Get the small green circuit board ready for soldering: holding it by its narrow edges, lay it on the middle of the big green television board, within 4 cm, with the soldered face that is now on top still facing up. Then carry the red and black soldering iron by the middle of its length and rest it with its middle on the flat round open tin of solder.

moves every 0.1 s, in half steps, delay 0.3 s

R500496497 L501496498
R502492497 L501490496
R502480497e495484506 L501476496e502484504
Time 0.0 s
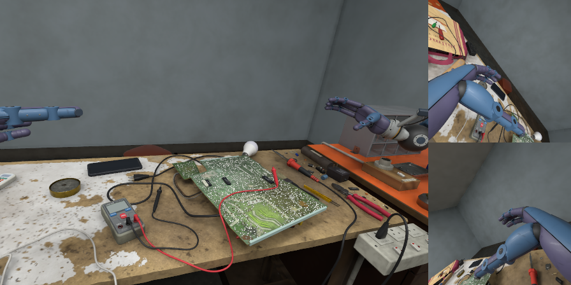C522 R607536430403501476477466591116t515473639i523611642m506611642r489611637e754474388 L438527336545508589587474458116t515527639i523389642m506389642r489389637e499598210

R502464497502500501500e494468511 L502462497502500501500e505466504
R502450497e496458512 L502446497e506452505
R502444497e498456509 L502446497e506448505
R501444496e499456507 L501444496e505446507
R500450497e500460510 L501450498e506450505
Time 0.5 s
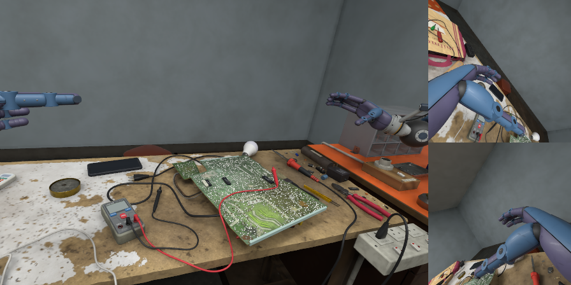C522 R607531430403500476478465591116t515473639i523611642m506611642r489611637e754470388 L439521336545508589587475458116t515527639i523389642m506389642r489389637e499594211

R500456497e499464512 L501458498e508454503
R500456497e500466510 L501460498e509456502
R501452498e500464510 L500454497e506452502
R501454498e500462510 L500454497e506452502
R501454498e497462510 L500456497e508454503
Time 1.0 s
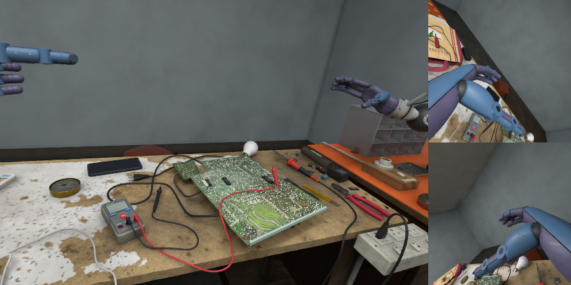C522 R607518430403500476477465591116t515473639i523611642m506611642r489611637e755458389 L439508336545508589587475458116t515527639i523389642m506389642r489389637e500581211

R500458497e497462510 L500460497e508456503
R500458497e497462510 L500460497e508456503
R500458497e497462510 L501460496e508458503
R500462497e496462512 L501464496e508460503
R501474496e492468514 L500478497e510468503
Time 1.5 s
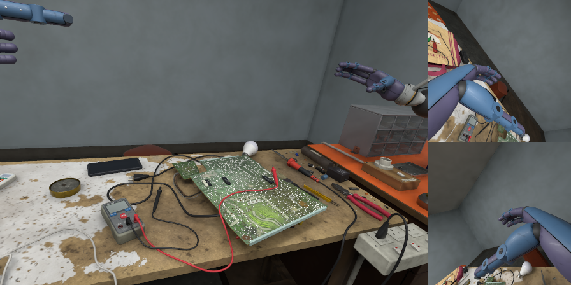C522 R607507430403500476477465591116t515473639i523611642m506611642r489611637e756447390 L439497336545508589587475458116t515527639i523389642m506389642r489389637e502568211

Re493484512 Le508486503
R500496497
hold
R500492497500500500500 L501492496500500500500
hold
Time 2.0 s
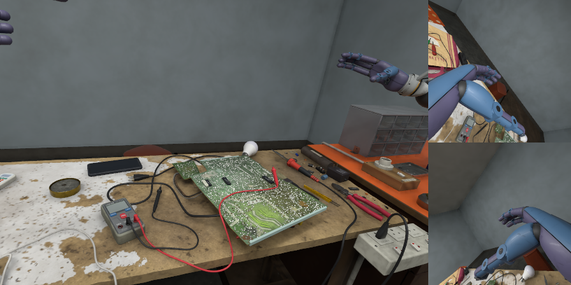C522 R607501430403500476478465591116t515473639i523611642m506611642r489611637e755438392 L439492336545508589587475458116t515527639i523389642m506389642r489389637e504560211

R501494496
R487502497501496498500 L501494498
R466512498502492497500t500501501i500499500m500499500r500499500
R440526499505484494500t500504502i500498501
R420536501507480491500t500501500i500499500
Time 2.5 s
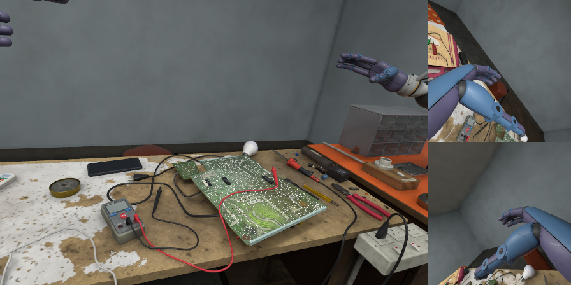C522 R606501430403501476477465591116t515473639i523611642m506611642r489611637e754438392 L439492336545508589587475458116t515527639i523389642m506389642r489389637e504560211

R409540500510476490500t500499500i500498500m500498500r500498500 L501496496
R406542500510472490500i500498499m500497500r500497500
R404544499509470489500
R404544499510470487500t500502501i500498500m500498500r500498500 L501494496
R403542500511470489500
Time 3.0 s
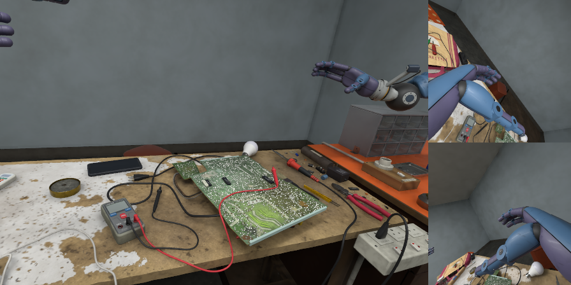C522 R588511430409509460459462583116t515475639i523608642m506609642r489610637e745450405 L438492336545508589587475458116t515527639i523389642m506389642r489389637e504560212

R404542499511470489500t500502501i500498500m500498500r500498500
R413538498511472489500 L502496497
R423532498510476490500
R429528500510476490500t500501500i500499500r500499500
R427530499510476490500m500499500r500499500
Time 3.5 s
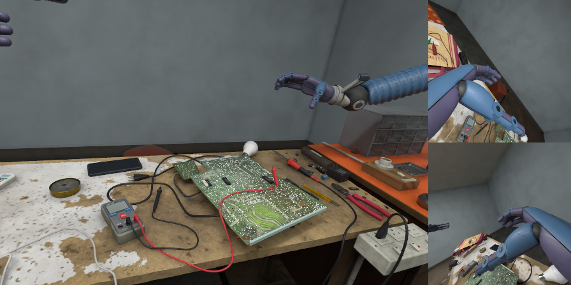C522 R563525429426522437434461564113t515477640i523605642m506606642r490607637e728472422 L438492336545508589587475458116t515527639i523389642m506389642r489389637e504560211

R424532499510476490500t500501500i500499500
R416538497511474489500i500499500m500498500r500499500
R407542495513470487500t500502500i500499500m500499500
R400544495513468487500t500503501i500499500r500498500
R400544495511470486500i500499500m500499500r500499500
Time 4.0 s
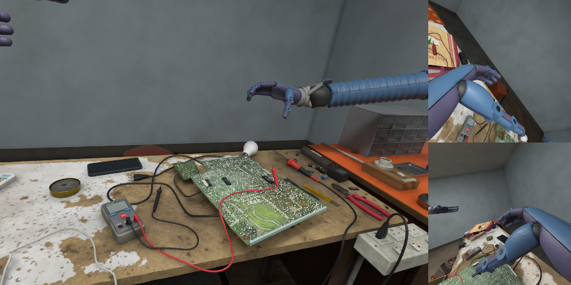C522 R544535429444533424418463544110t515479641i523604642m506605642r490605637e710497430 L439492336545508589587475458116t515527639i523389642m506389642r489389637e504560211

R401544496511470489500r500497500
R401544496511472489500t499506501i500497501m500498500r500497500
R402548495511474489500t499501500i500497500m500498500r500498500
R405550494510474490500t500501500i500498500m500499500r500498500
R412554495509476492500t500507501i500494500m500497500
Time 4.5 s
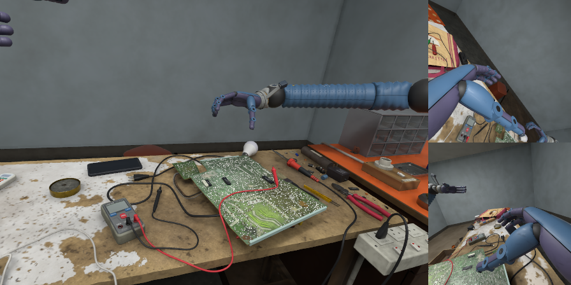C522 R519548428472546416406470515106t516482642i523603642m506603642r490603637e675514434 L438492336545508589587475458116t515527639i523389642m506389642r489389637e504560211

R421556494509480492500t500500499i500499500m500498500
R434556494507488495500t500502500i500497500
R444554494t500495499i500502500m500499500
R454556497
R460556496
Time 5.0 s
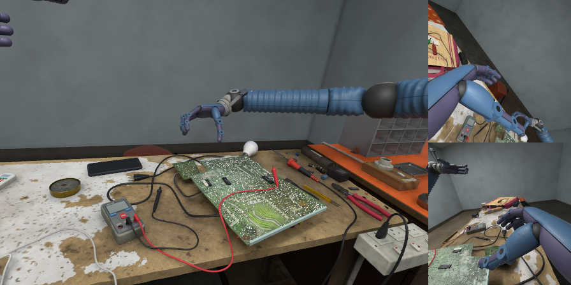C522 R497564428494553416403478493096t515487642i523597642m506600642r490600637e636521429 L438492336545508589587475458116t515527639i523389642m506389642r489389637e504560211

R468548495
R475536496
R487520497
hold
hold
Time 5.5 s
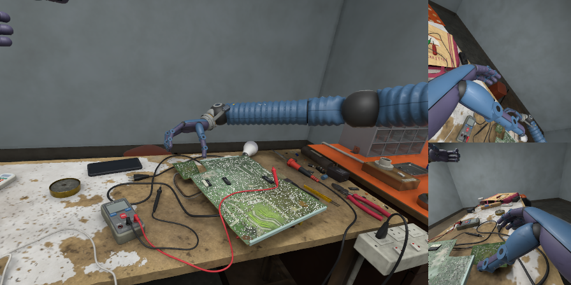C522 R485579427495554416403478492100t515484641i523599642m506599642r490600637e616528420 L438492336545508589587475458116t515527639i523389642m506389642r489389637e504560211

hold
hold
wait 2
R502490494
hold
hold
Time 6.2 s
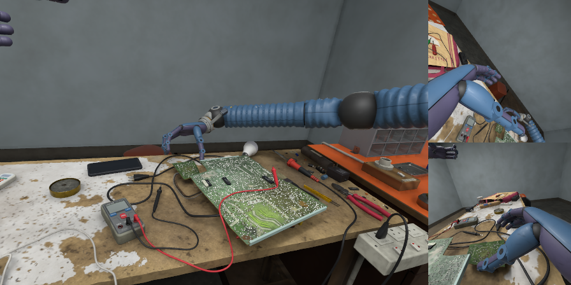C522 R484581427495554416403478492100t515484641i523599642m506599642r490600637e613529418 L439492336545508589587475458116t515527639i523389642m506389642r489389637e504560211

hold
R505508491502498501500
R507522485
R509528479
R510526475
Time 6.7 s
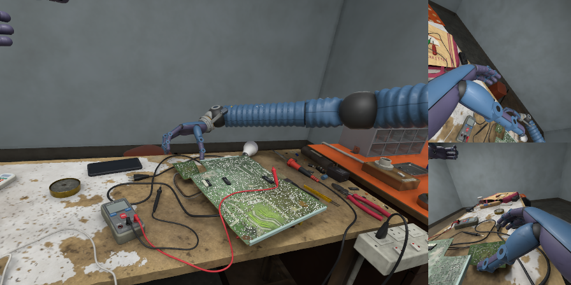C522 R484580427495554416403478492100t515484641i523599642m506599642r490600637e614529419 L439492336545508589587475458116t515527639i523389642m506389642r489389637e504560211

R511520473
R512516471
R513512474
R510510477
R507504485
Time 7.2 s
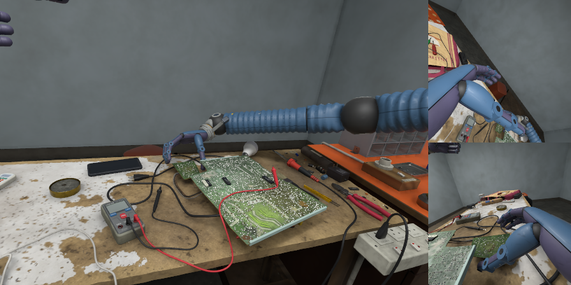C522 R486587422495554416403478491100t515484641i523599642m506599642r490600637e617533418 L439492336545508589587475458116t515527639i523389642m506389642r489389637e504560211

hold
hold
hold
R500498497
R500500497502500501500
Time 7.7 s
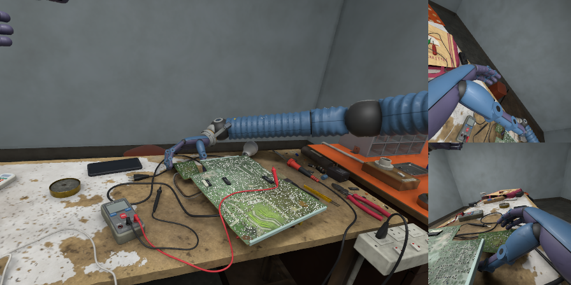C522 R488590418495554416403478491100t515484641i523599642m506599642r490600637e620534419 L438492336545508589587475458116t515527639i523389642m506389642r489389637e504560211

R500500497
R500500497
R501502496
R502502497
R502502497
R501494496
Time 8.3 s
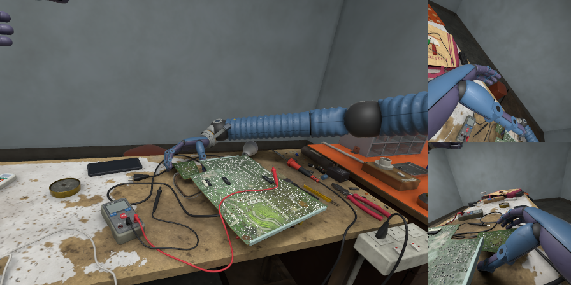C522 R488592418495555416403477491100t515484641i523599642m506599642r490600637e620535419 L439492336545508589587475458116t515527639i523389642m506389642r489389637e504560211

R501494496t498499499
Rt498500499
hold
hold
hold
